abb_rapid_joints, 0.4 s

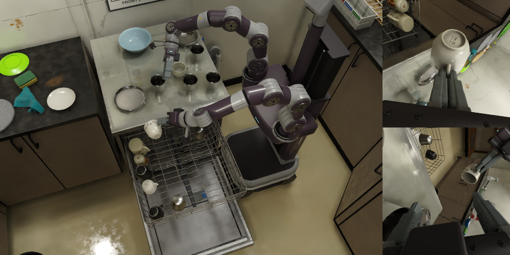R joints 22 8 36 69 -117 -73 -33, 541 -177 1004, 41 75 -52, 0 57 82, 90. L joints -3 7 39 65 60 32 -141, 632 58 999, 67 -50 -56, 66 3 75, 6. Torso joints 524. Base. Camera 753 857 2241, -16 -50 -85, -95 31 0
T_ROB_R: MoveAbsJ [21.8,7.8,35.8,69.5,-117.3,-72.9,-32.6], vmax, fine, tool0;
T_ROB_R: g_MoveTo 90.0;
T_ROB_L: MoveAbsJ [-2.8,6.9,38.9,65.4,59.8,32.3,-141.2], vmax, fine, tool0;
T_ROB_L: g_MoveTo 6.0;
Set_torso [523.9];
Set_base [0.0,0.0,0.0];

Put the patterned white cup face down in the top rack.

T_ROB_R: MoveAbsJ [26.9,-2.7,38.5,76.8,-131.1,-68.5,-42.7], vmax, fine, tool0;
T_ROB_L: MoveAbsJ [-0.2,18.8,34.4,59.5,42.3,33.3,-143.0], vmax, fine, tool0;
T_ROB_L: g_MoveTo 0.0;
Set_base [0.0,0.2,0.0];
